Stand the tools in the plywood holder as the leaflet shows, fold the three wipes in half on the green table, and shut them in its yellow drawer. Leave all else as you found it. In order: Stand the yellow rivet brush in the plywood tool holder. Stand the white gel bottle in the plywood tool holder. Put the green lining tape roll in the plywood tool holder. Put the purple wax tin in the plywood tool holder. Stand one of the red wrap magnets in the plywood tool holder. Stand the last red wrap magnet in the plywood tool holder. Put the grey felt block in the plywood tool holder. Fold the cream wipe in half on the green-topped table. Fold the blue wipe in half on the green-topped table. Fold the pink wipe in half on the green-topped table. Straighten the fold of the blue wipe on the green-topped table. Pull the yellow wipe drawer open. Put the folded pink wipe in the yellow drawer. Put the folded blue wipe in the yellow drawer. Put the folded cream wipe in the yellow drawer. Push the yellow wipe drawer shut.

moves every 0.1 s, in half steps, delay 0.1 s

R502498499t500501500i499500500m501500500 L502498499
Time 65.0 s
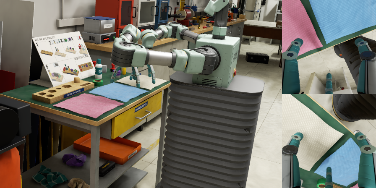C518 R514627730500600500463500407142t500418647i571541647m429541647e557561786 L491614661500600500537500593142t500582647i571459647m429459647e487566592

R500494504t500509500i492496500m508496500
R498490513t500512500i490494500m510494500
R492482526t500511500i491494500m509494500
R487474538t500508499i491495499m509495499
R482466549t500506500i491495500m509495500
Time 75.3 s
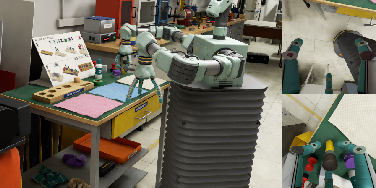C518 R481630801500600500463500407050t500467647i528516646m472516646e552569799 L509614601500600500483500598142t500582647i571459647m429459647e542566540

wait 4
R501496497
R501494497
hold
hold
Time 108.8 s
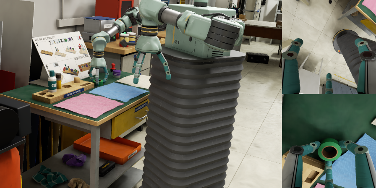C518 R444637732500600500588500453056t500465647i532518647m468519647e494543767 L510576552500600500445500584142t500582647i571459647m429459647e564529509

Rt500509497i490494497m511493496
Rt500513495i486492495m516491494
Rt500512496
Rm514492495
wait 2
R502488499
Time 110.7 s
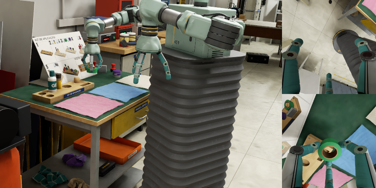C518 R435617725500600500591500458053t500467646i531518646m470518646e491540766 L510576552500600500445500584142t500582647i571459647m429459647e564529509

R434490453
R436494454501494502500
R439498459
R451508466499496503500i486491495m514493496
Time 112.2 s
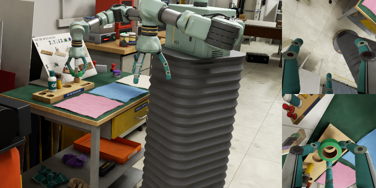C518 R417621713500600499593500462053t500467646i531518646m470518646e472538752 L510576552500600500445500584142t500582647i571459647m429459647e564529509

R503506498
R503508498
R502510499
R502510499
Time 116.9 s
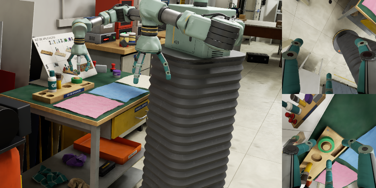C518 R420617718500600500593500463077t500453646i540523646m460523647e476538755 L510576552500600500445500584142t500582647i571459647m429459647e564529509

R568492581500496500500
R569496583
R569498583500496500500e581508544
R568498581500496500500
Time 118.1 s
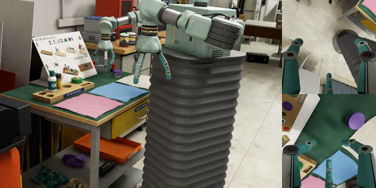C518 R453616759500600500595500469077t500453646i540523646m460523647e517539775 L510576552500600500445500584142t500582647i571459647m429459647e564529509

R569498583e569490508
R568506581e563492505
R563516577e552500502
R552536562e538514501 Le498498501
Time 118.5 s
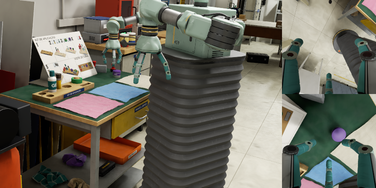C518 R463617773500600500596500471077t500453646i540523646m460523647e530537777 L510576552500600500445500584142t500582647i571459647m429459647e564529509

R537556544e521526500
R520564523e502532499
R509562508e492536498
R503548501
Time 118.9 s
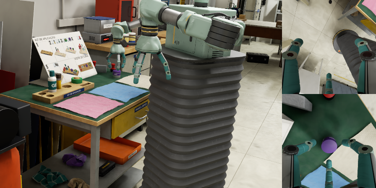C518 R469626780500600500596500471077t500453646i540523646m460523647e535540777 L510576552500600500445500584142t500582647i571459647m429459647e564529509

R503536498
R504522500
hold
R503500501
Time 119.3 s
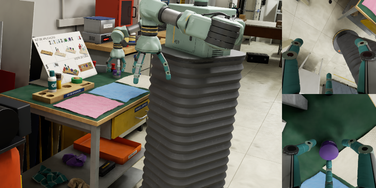C518 R469633780500600500596500471077t500453646i540523646m460523647e534544777 L510577552500600500445500584142t500582647i571459647m429459647e564528509

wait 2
Rt500505500i496498500m504498500
hold
Rt500505500i496498500m504498500
Rt500505500i496498500m504497500
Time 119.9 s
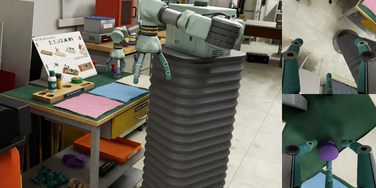C518 R469633780500600500596500471069t500458646i537522646m463521647e533545777 L510576552500600500445500584142t500582647i571459647m429459647e564528509

Rt500505500i496498500m504497500
Rt500505500i496498500m504497500
Rt500505500i496498500m505498500
Rt500505500i496498500m505498500
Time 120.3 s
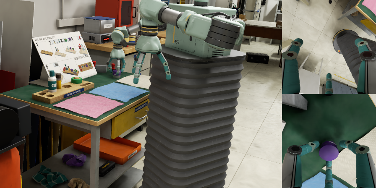C518 R469633780500600500596500471060t500463647i534520646m467519647e533545777 L510576552500600500445500584142t500582647i571459647m429459647e564528509

Rt500505500i496498500m505498500
Rt500505500i496498500m505497500
Rt500505500i496498500m505497500
Rt500499500i497498500m500499500
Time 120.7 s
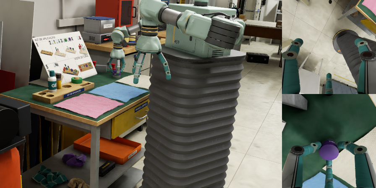C518 R469633780500600500596500471049t500469647i528517646m472517647e533545777 L510576552500600500445500584142t500582647i571459647m429459647e564528509

Rt500499500i496498501
Rt500504499i497498499m505496498
Rt500510497i492495497m511493496
Rt500513496i488492495m517491494
Rt500512496i487492495
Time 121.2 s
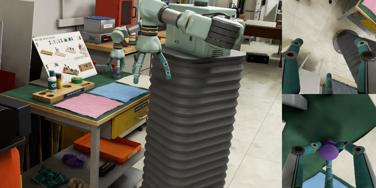C518 R469633780500600500596500471047t500469647i527516646m472516647e533545777 L510576552500600500445500584142t500582647i571459647m429459647e564528509

hold
Rm514491495
Ri487494495
hold
hold
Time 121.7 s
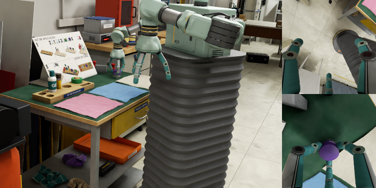C518 R469633780500600500596500471045t500470646i527515646m474516646e533545777 L510576552500600500445500584142t500582647i571459647m429459647e564528509

R502488499
R502476499
R502460499
R502448499
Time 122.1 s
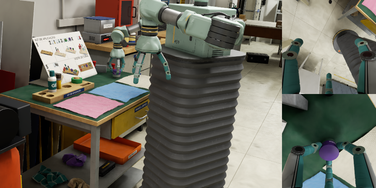C518 R469631780500600500596500471045t500470646i526515646m473516646e534543777 L510576552500600500445500584142t500582647i571459647m429459647e564528509

R502432496500498500500
R498424492e508464502
R485424474500496500500e494470501
R470436452500494500500
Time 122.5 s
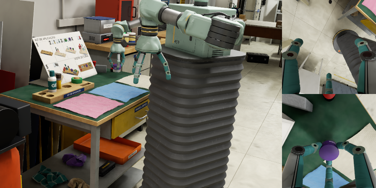C518 R469622780500600500596500472045t500470646i526515646m473516646e535538777 L510576552500600500445500584142t500582647i571459647m429459647e564528509

R455456434500492500500
R449476423500492500500
R444490419500492500500
R445494416500492500500e430508494
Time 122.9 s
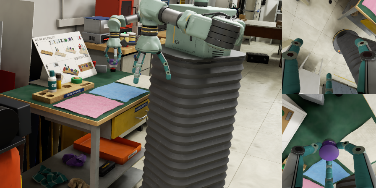C518 R462614771500600500597500475045t500470646i526515646m473516646e530535777 L510576552500600500445500584142t500582647i571459647m429459647e564528509

R445494416500492500500e427512489
R445494416500492500500e423512487
R445492416500492500500e421508483
R445494416498492501500e419508480
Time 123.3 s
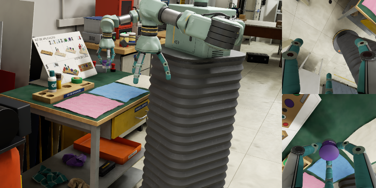C518 R453614757500600501598500480045t500470646i526515646m473516646e518536776 L510577552500600500445500584142t500582647i571459647m429459647e564529509

R444494415498490501500
R445494416498490501500
R445494416500492500500i487495496
R446494418500492500500
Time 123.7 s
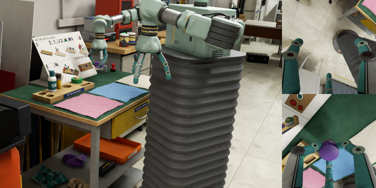C518 R443613743500600500599500485045t500470646i526515646m473516646e505537772 L510576552500600500445500584142t500582647i571459647m429459647e564529509

R445494416500492500500
R445494416500492500500
R445492416500492500500
R445492416498492501500
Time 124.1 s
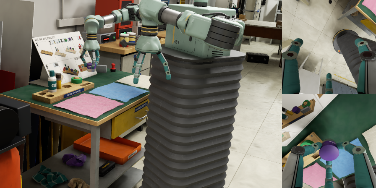C518 R433613729500600500599500490045t500470646i526516646m473516647e491537766 L510576552500600500445500584142t500582647i571459647m429459647e564529509

R445492416
R445494416
R445494416501498502500
R445494416
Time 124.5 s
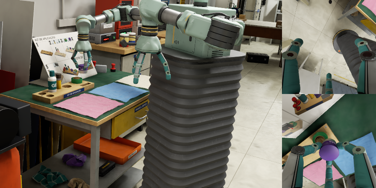C518 R422612713500600499600500493045t500470646i526516646m473516647e475538755 L510576552500600500445500584142t500582647i571459647m429459647e564528509

R445494416e426500427
R446496418e428500424
R449506423e435500424
R455518434
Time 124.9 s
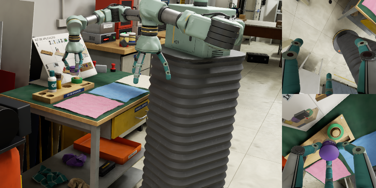C518 R414612701500600500600500494045t500470646i526516646m473516647e467538746 L510576552500600500445500584142t500582647i571459647m429459647e564528509

R470532452
R483542471
R495540487
R500532496
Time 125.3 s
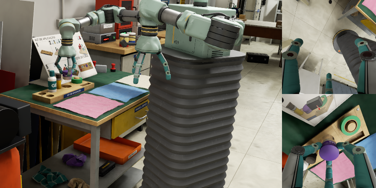C518 R407618692500600500600500494045t500470646i526516646m473516647e459541736 L510577552500600500445500584142t500582647i571459647m429459647e564528509

R503518501
hold
hold
hold
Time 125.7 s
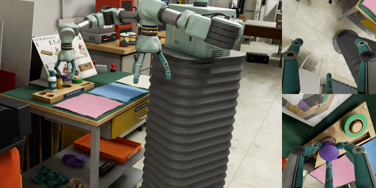C518 R407622692500600500600500494045t500470646i526516646m473516647e459542736 L510576552500600500445500584142t500582647i571459647m429459647e564528509

hold
R503500501
R501504502
R501508502
R501508502
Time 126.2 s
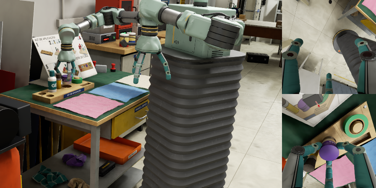C518 R407623692500600500600500494045t500470646i526516646m473516647e459542735 L510576552500600500445500584142t500582647i571459647m429459647e564528509

R503510501
R502510499i489494496m515492494
R503510498
R503508498
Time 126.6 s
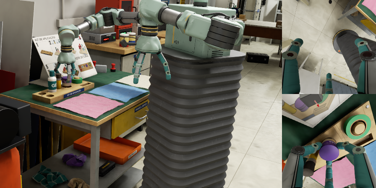C518 R407625692500600500600500494045t500471646i526516646m473516646e458543735 L510576552500600500445500584142t500582647i571459647m429459647e564528509

R504508500
R503508501
R502510499
R502510499
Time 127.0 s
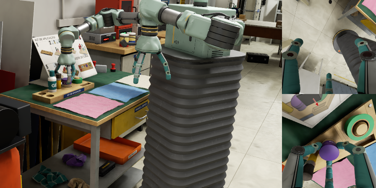C518 R407627692500600500600500494045t500470646i526516646m474516646e458544734 L510576552500600500445500584142t500582647i571459647m429459647e564528509

R502510499
R503508501
R503508501
R504508500
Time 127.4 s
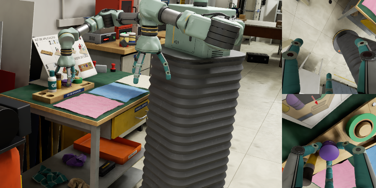C518 R407629692500600500600500494045t500470646i526516646m474516646e458545734 L510576552500600500445500584142t500582647i571459647m429459647e564528509

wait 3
R503500501t500506499i493497499m507495498
Rt500501500i499500500m501500500
Rt500498500i501501500m499501500
Rt500497500i502501500m498501500
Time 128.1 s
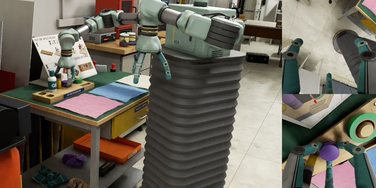C518 R407630692500600500600500494046t500470646i527516646m473517647e458545734 L510576552500600500445500584142t500582647i571459647m429459647e564528509

Rt500496500i503502500m497502500
R502496499t500492500i507504500m493504500
Ri506503500m494503500
Rt500494500
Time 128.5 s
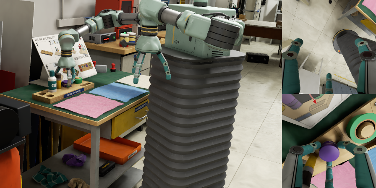C518 R407631692500600500600500494054t500465646i530518646m470519647e458545734 L510576552500600500445500584142t500582647i571459647m429459647e564528509

Ri502501500m498500500
hold
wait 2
R504486500t500502500i498498500m503498500
R504474500t500508499i491495498m510494498
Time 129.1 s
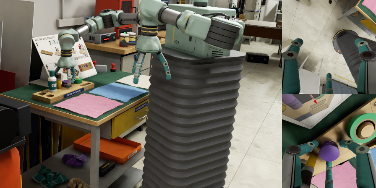C518 R407631692500600500600500494064t500460646i534520646m465520647e458545734 L510576552500600500445500584142t500582647i571459647m429459647e564528509

R503456501t500503499i496498499m504498499
R503442501t500509498i489494497m510494497
R505426504t500497501i504502501m496502501
R509418511
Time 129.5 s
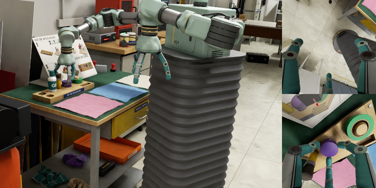C518 R407624692500600500600500494047t500467645i526515644m474515645e459542736 L510576552500600500445500584142t500582647i571459647m429459647e564528509

R519426537
R532442563i503502501
R541466587
R544482597
